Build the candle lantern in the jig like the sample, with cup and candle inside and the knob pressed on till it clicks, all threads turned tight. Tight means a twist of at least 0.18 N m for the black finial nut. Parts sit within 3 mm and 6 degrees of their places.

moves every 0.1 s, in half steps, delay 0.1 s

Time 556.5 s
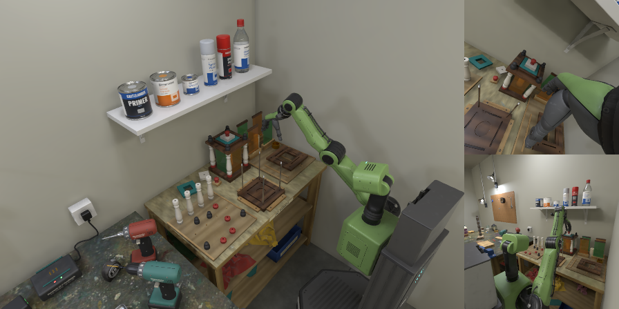C536 R536683546500600500438500579096t515488623i521606624m504606625r487607622e598686505

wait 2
Ri501500500r500489501
Ri502500500m501500500r500458494
Rm502500500r502436467
Rm502500500r503447447
Ri501500500r502475456
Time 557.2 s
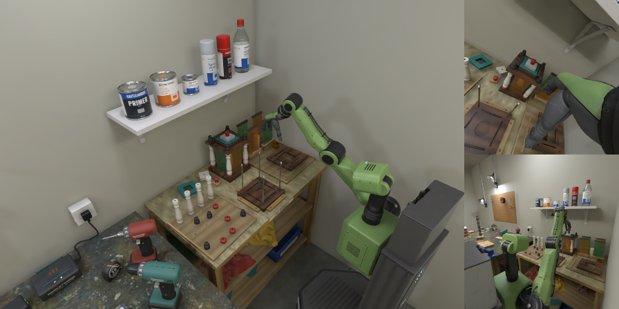C536 R536683546500600500438500579096t515488623i523605624m505606625r488565615e598686505

Rr501496477
Rr500499493
Rr500500495
R500498500
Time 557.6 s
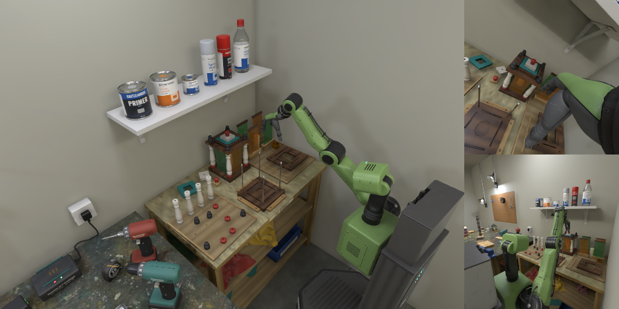C536 R536683546500600500438500579096t515488623i524605624m506606625r490539569e598686505

R500492500e500492500
R500482500e500482500
R500472500e500472500
R500464500e500464500
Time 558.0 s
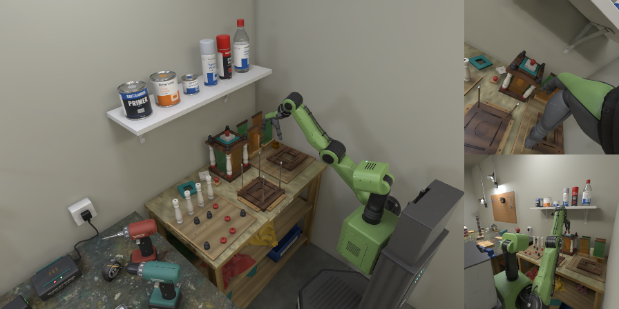C536 R536681546500600500438500579096t515488623i524605624m506606625r490540567e598684505

R500456500e502456498
R498450500e502450496
R498442500e506446494
R498444500e504448496
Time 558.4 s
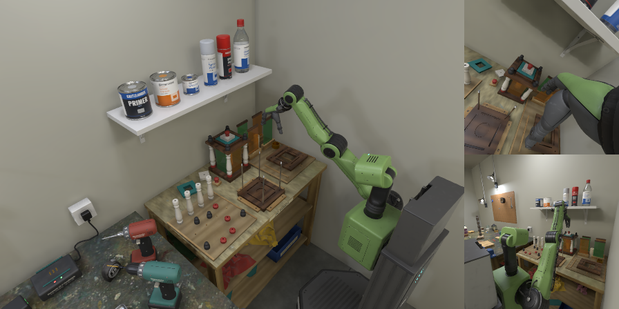C536 R536673546500600500438500579096t515488623i524605624m506606625r490540567e598675504

R498448500e502452498
R498452502e502452498
R498452502e500454500
R498452500e500454500
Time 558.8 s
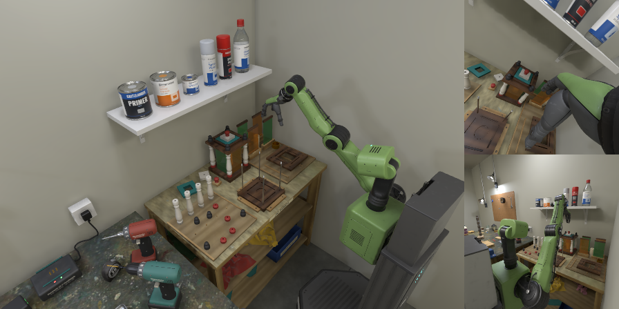C536 R536662546499600501438499579096t515488623i524605624m506606625r490540567e599664504

R498452500e500454500
R498452500e500454500
R498452500e500454500
R498452502e500454500
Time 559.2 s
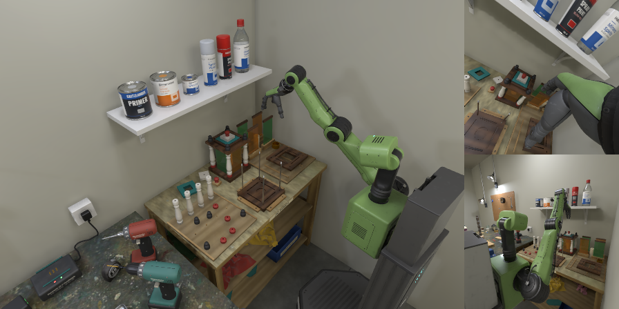C536 R536652546499600501438499579096t515488623i524605624m506606625r490540567e599655504

R498452502e502454498
R498452502e502454500
R498450500e500454500
R498448500e502452498
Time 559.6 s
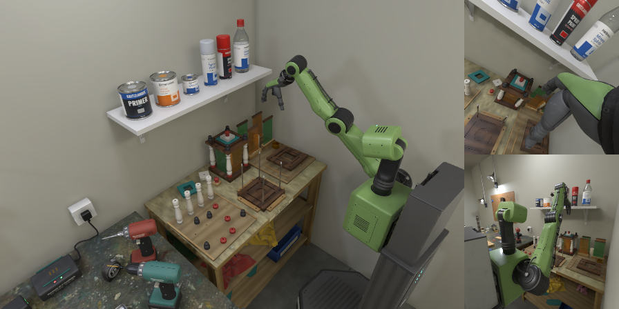C536 R536642546499600501438499579096t515488623i524605624m506606625r490540567e599645504

R498450500e502452498
R498450500e500454498
R498452500e500454500
R498452502e500454500
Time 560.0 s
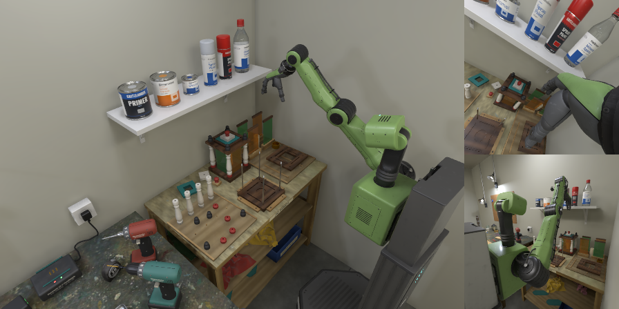C536 R536632546499600501438499579096t515488623i524605624m506606625r490540567e599635504

R498452502e500454500
R498450500e500454500
R498450500e500454498
R498454500e500456500
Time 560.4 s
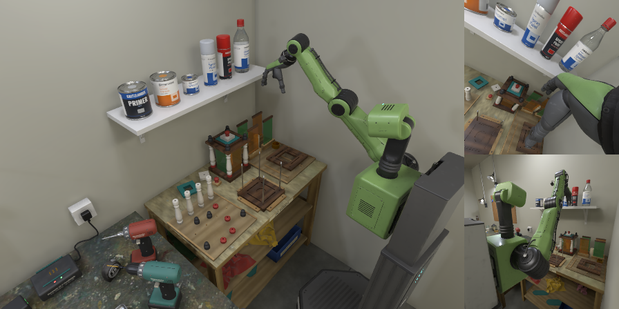C536 R536622546499600501438499579096t515488623i524605624m506606625r490540567e599625504

R498462500e496462504
R498472502e494470506
R498480502e498480502
R500490500
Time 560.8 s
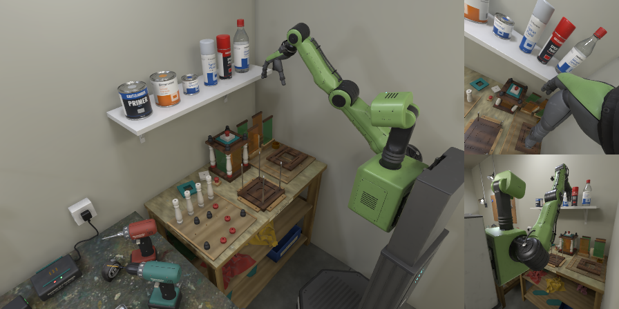C536 R536614546500600500438500579096t515488623i524605624m506606625r490540567e598616505

R502496498
hold
hold
hold
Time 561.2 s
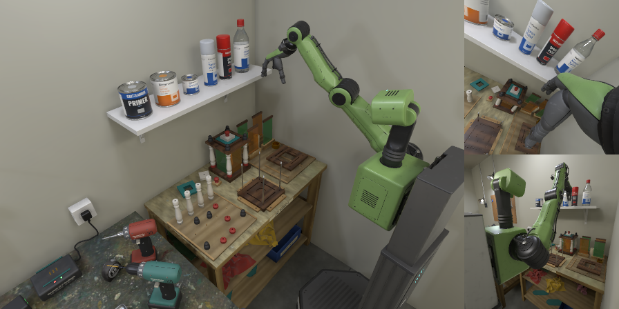C536 R536612546500600500438500579096t515488623i524605624m506606625r490540567e598615505

R500496500
R500490500e500490500
R500482500e500482502
R500472500e500474502
R500464500e500466500
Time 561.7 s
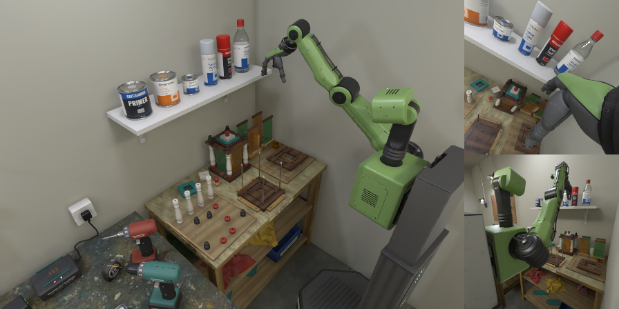C536 R536610546500600500438500579096t515488623i524605624m506606625r490540567e598613505

R500456500e502456498
R500450500e504450496
R500442500e506446494
R500442500e506446494
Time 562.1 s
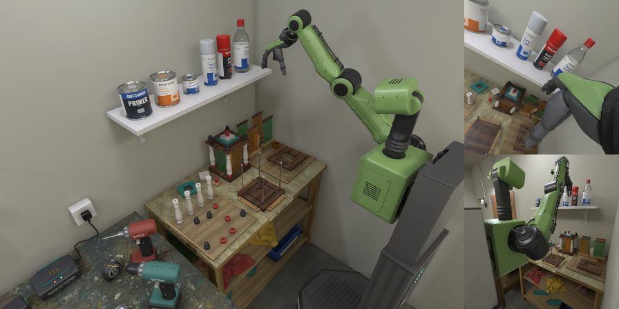C536 R536602546500600500438500579096t515488623i524605624m506606625r490540567e598604504

R498448500e502452498
R498452500e500454500
R496454502e500454500
R498452502e500454500
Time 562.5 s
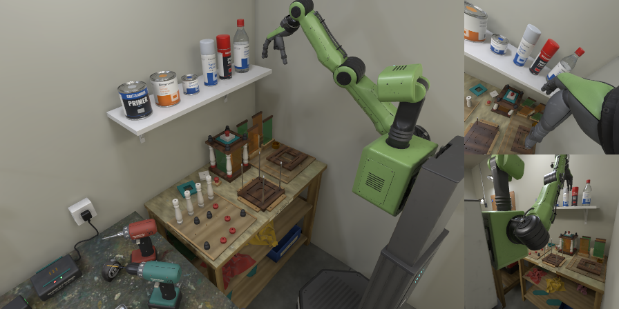C536 R536591546499600501438499579096t515488623i524605624m506606625r490540567e599594504

R498448500e502452498
R498448500e502452498
R498450500e502452498
R498452500e500454500
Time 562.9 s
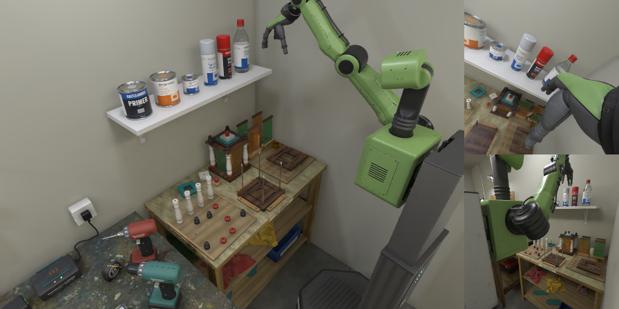C536 R536580546499600501438498579096t515488623i524605624m506606625r490540567e599583504

R498450500e500454500
R498450502e500454500
R498452502e500454500
R498452500e500454500
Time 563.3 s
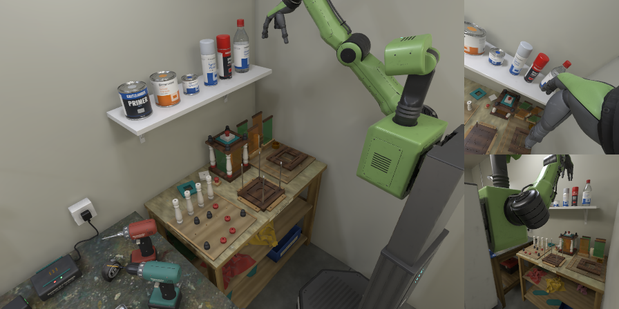C536 R536570546499600501438499579096t515488623i524605624m506606625r490540567e599573504

R498454500e500456500
R498452500e500454500
R498450502e500454500
R498448500e502452498
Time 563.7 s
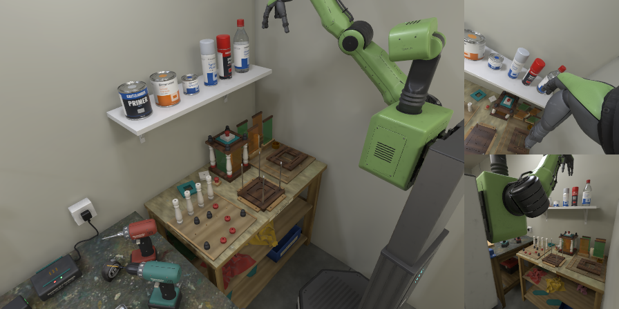C536 R536561546499600501438499579096t515488623i524605624m506606625r490540567e599564504

R498452500e500454500
R498452500e500454500
R498452502e500454500
R498454502e500456500
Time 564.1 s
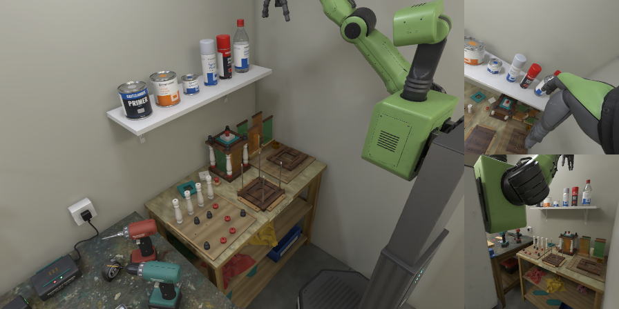C536 R536551546499600501438499579096t515488623i524605624m506606625r490540567e599554504

R498462500e496462504
R498470500e494472506
R500480500e498482502
R500490500e500490500
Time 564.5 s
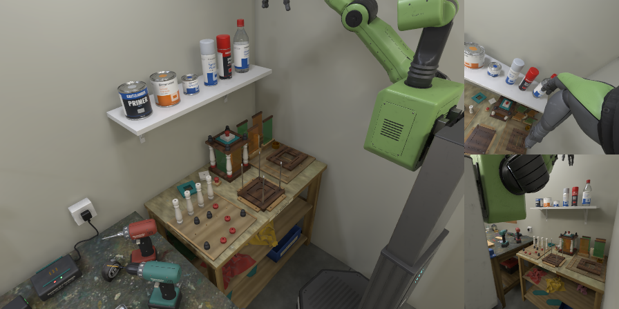C536 R536543546500600500438500579096t515488623i524605624m506606625r490540567e598545505

hold
hold
hold
B500500502
B500500506
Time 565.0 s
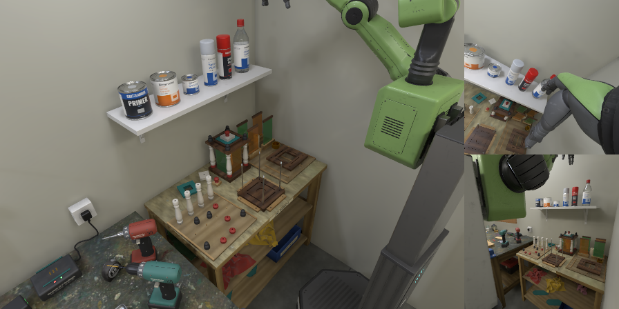C536 R536541547500600500438500579096t515488623i524605624m506606625r490540567e598544505

B500500512
B500500518
B500500524
R498500498 B500500530
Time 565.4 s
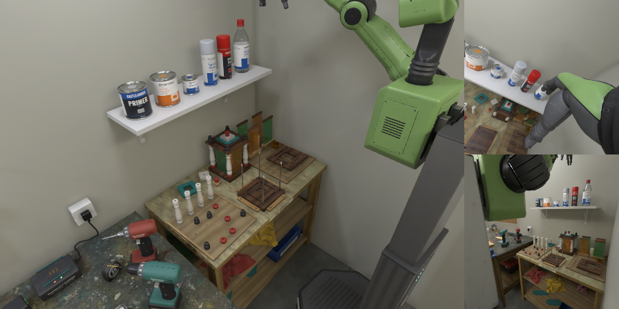C536 R533541544500600500436500577096t515488623i524605624m506606625r490540567e596544504

B500500536
B500500541
R500500498 B500500547
B500500552
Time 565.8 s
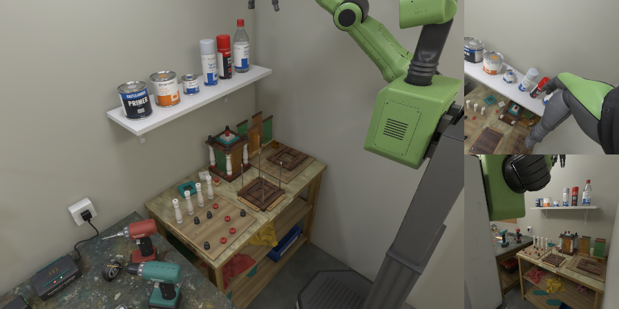C536 R520542531500600500427500569096t515488623i524605624m506606625r490540567e586544498

B500500556
B500500560
R500500498 B500500565
B500500569
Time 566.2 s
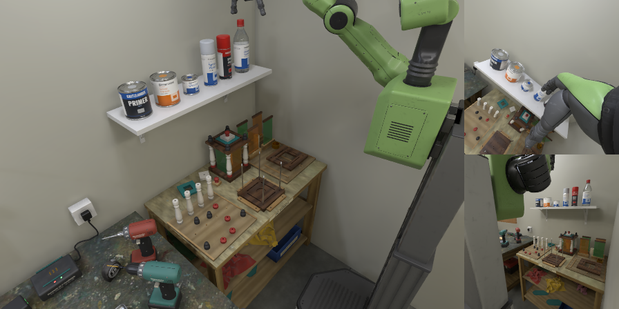C536 R507542514500600500418500557096t515488623i524605624m506606625r490540567e578544492

R500500496 B500500573
B500500576
B500500579
B500500582
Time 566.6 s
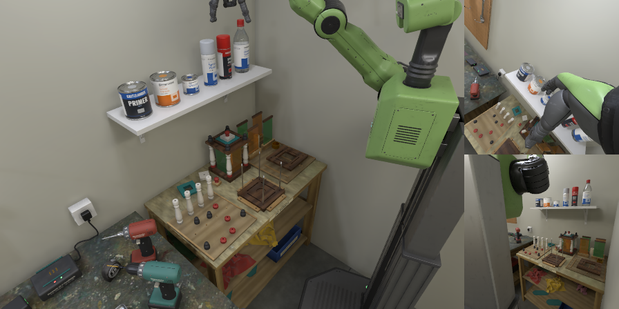C536 R492542485500600500408500539096t515488623i524605624m506606625r490540567e567544479

B500500584
B500500585
B500500587
B500500588
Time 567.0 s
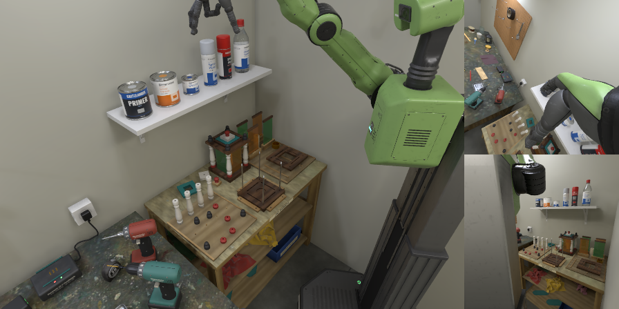C536 R483542450500600500401500515096t515488623i524605624m506606625r490540567e557544462

B500500589
B500500588
B500500589
B500500588
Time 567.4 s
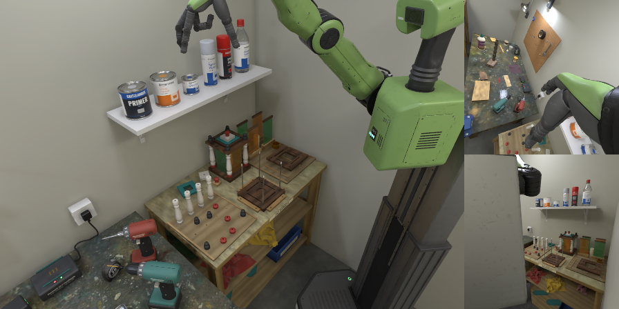C536 R483542411500600500401500489096t515488623i524605624m506606625r490540567e552544442

B500500587
B500500585
B500500583
B500500580
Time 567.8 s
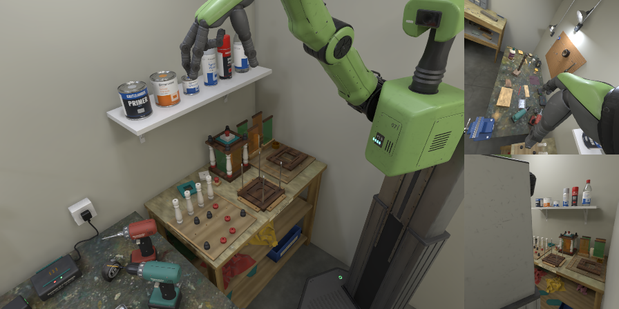C536 R494542374500600500407500465096t515488623i524605624m506606625r490540567e552544421

B500500578
B500500575
B500500571
B500500567
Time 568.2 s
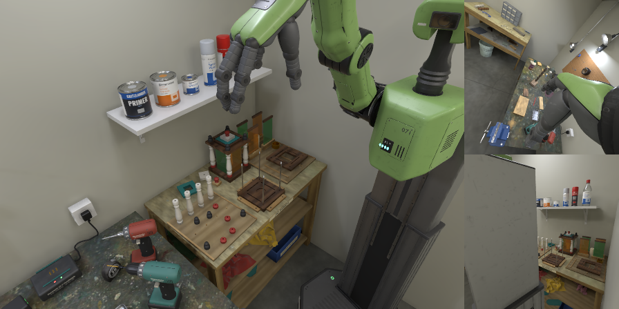C536 R510542344500600500417500444096t515488623i524605624m506606625r490540567e556544403

B500500563
B500500559
B500500554
B500500549
